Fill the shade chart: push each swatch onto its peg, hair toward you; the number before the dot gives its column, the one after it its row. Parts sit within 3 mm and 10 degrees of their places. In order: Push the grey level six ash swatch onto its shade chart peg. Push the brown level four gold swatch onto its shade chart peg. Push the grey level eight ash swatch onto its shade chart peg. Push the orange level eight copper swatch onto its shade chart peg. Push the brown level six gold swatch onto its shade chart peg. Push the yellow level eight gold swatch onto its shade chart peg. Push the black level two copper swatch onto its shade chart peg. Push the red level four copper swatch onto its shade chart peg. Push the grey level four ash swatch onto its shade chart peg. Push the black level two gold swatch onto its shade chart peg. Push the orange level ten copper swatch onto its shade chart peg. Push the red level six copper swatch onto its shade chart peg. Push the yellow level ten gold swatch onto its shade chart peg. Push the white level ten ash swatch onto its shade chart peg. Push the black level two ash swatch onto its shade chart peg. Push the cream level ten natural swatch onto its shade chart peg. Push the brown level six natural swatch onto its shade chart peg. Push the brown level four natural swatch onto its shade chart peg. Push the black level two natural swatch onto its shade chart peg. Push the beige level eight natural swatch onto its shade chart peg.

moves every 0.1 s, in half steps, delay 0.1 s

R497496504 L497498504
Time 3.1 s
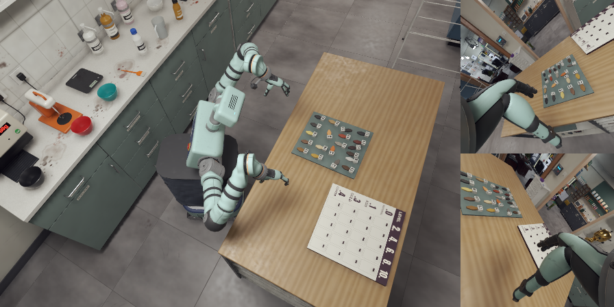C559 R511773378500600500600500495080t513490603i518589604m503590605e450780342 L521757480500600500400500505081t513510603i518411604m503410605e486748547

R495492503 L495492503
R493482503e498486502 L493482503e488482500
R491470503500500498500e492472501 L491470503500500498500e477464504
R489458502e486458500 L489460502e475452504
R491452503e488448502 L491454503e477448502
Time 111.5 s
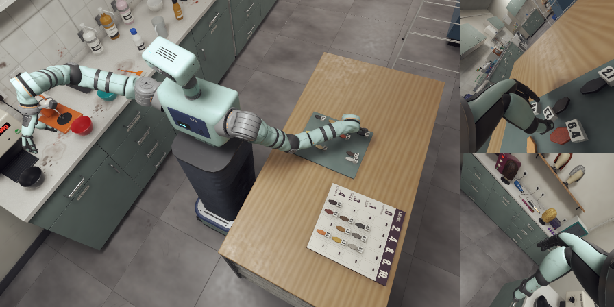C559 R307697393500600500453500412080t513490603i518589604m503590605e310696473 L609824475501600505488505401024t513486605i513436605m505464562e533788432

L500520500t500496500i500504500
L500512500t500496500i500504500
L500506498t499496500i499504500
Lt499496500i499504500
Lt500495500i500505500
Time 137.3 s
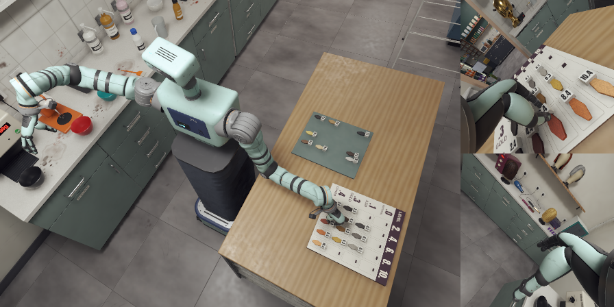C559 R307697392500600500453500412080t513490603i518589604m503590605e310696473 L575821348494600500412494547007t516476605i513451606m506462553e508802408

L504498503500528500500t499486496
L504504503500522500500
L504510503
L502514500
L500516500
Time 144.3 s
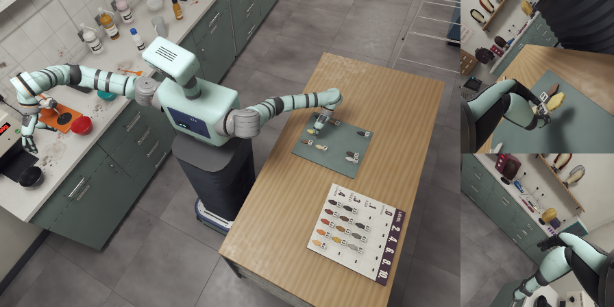C559 R307697393500600500453500412080t513490603i518589604m503590605e310696473 L573818462498600496552504585011t513479605i513447605m505463555e518771475

L505486385e502530474
L507494375
L507498375m500499499
L507498375498498500500
L507498375e523534445
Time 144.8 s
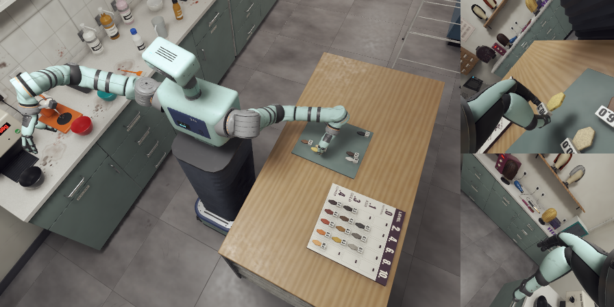C559 R307697393500600500453500412080t513490603i518589604m503590605e310696473 L574816430497600497551505586011t513479605i513447605m506463553e520779467

L507498375e527534438
L507498375e529528436
L506498377500498500500e532524432
L506498377e530520428
L506498377e531518422
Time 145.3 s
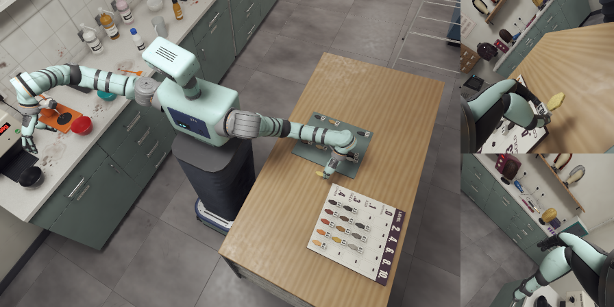C559 R307697393500600500453500412080t513490603i518589604m503590605e310696473 L575816396497600497550505586011t513479605i513447605m506462553e528786448

L506498379e530514418
L506496379498498500500e527510413
L506496377e525506409
L506498379500498500500e522500404
L506498379e519494402
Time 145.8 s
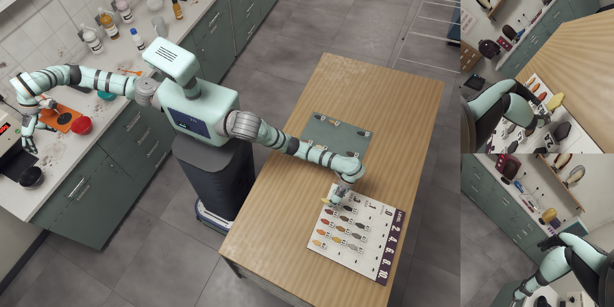C559 R307697393500600500453500412080t513490603i518589604m503590605e310696473 L576817362496600497550505587011t513479605i513447605m506462553e535788424

L506496379e515488399
L506498381e513480399
L504500381e509472398
L505504383498498500500
L505512399
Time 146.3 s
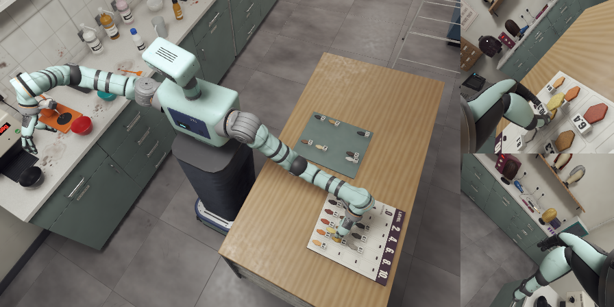C559 R307697392500600500453500412080t513490603i518589604m503590605e310696473 L577817329495600497549505587011t513479605i513447605m506462553e539781395

L503516419
L502518452
L501516480
hold
L499500504
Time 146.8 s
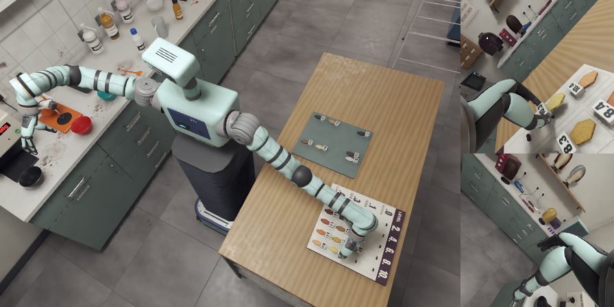C559 R307697392500600500453500412080t513490603i518589604m503590605e310696473 L578822316495600496549506587011t513479605i513447605m506462553e539773384

hold
hold
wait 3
L499496504
hold
hold
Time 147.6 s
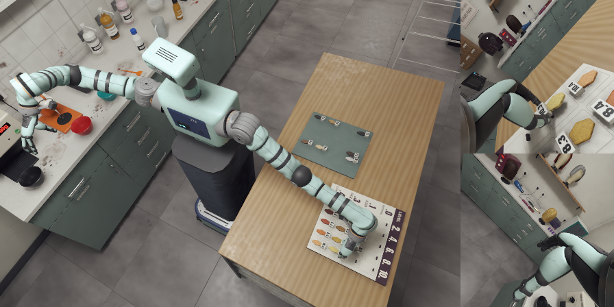C559 R307697392500600500453500412080t513490603i518589604m503590605e310696473 L578822317496600496549506587011t513479605i513447605m506462553e539774384

hold
L500502502502498498500
L498508502
L498512502
L500514502
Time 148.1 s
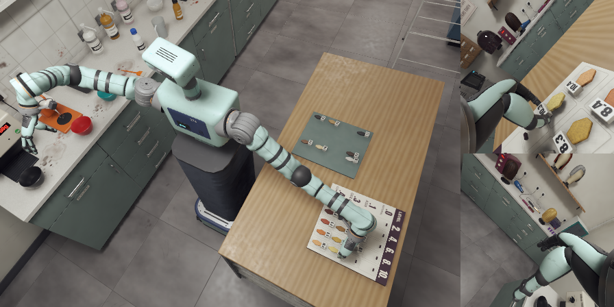C559 R307697392500600500453500412080t513490603i518589604m503590605e310696473 L578824317496600497548504588011t513479605i513447605m506462553e539774384

L500512502
L500510502
L500504502
L500500502
hold
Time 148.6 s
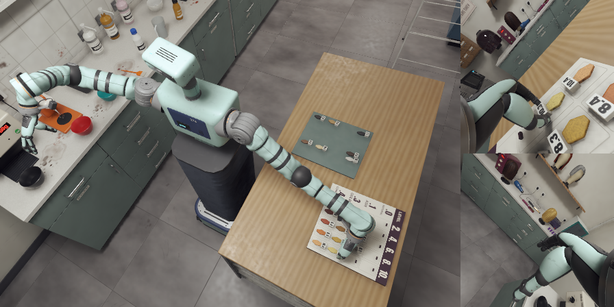C559 R307697392500600500453500412080t513490603i518589604m503590605e310696473 L578827317496600497548504588011t513479605i513447605m506462553e539773383

hold
L500498502t501490498i501509498
L500496502t500497499i500503499
L500494502t500501500i500499500
L500492502t500501500
L500488502t500502500i500499500
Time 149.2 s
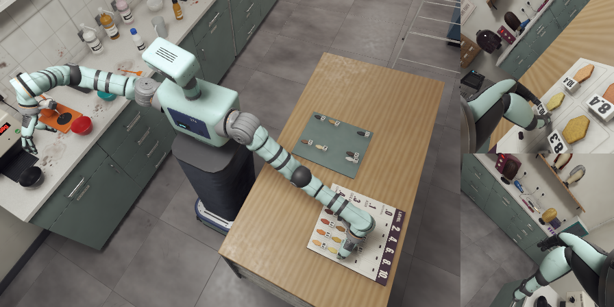C559 R307697392500600500453500412080t513490603i518589604m503590605e310696473 L578826317496600497548504588013t513480605i513446606m506462553e539774384

L500480502t500502500i500498500
L501468506500498500500t500505500i500493500m500500501
L504460515500494500500t500507500i500491500m500501504
L513462545502482500500t500504500m500501506
L525468581502468500500m500501506e493546576
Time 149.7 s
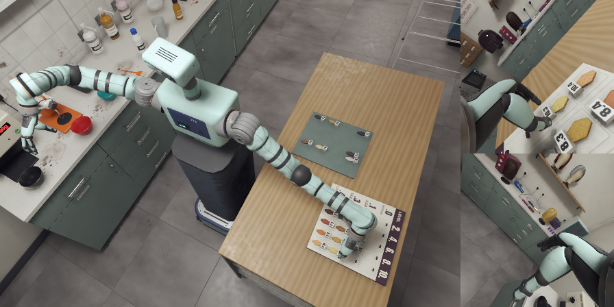C559 R307697392500600500453500412080t513490603i518589604m503590605e310696473 L579820319497600498544504590023t512486605i513438606m506463556e539778390

L533478605502458498500m500500505e487550591
L537488618502454498500e484544595
L538496622502452500500e482536592
L539498620502452500500e479528586
L539498618504452501500e479520578
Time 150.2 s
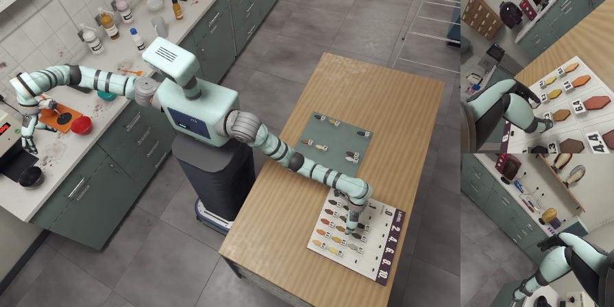C559 R307697393500600500453500412080t513490603i518589604m503590605e310696473 L589816348498600498505502600024t512486605i513436606m506463562e535789415

L539498616504452501500e478514569
L539498618504450499500e479512565
L539498618504450501500e480508559
L539498616504452501500e483502552
L539498616504452501500e484498546
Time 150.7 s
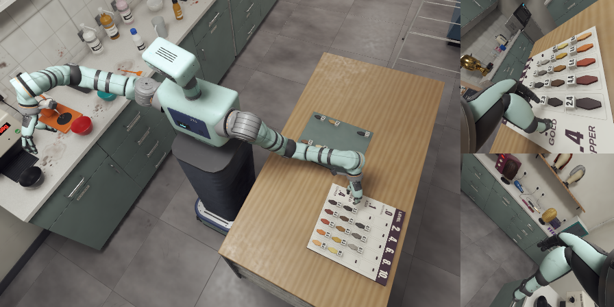C559 R307697393500600500453500412080t513490603i518589604m503590605e310696473 L600816381498600500459499591024t512486605i513436606m506463562e529791432

L539498616504452501500e487496542
L539500616504452501500e491494539
L539502616504452501500e494494534
L538506614504452501500e499490528
L532514599504458503500e500492522
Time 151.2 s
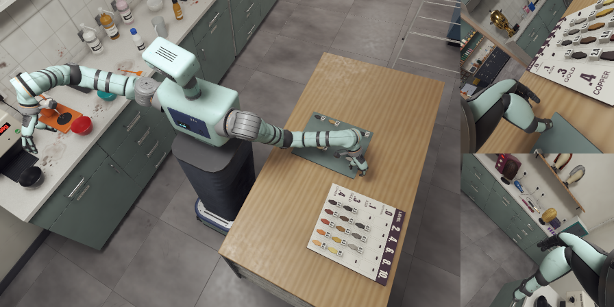C559 R307697393500600500453500412080t513490603i518589604m503590605e310696473 L611817413497600502423496563024t512486605i513436606m506463562e528789442

L526520577504468501500e502492514
L517522545502480500500
L507516519502490500500
L501510504
hold
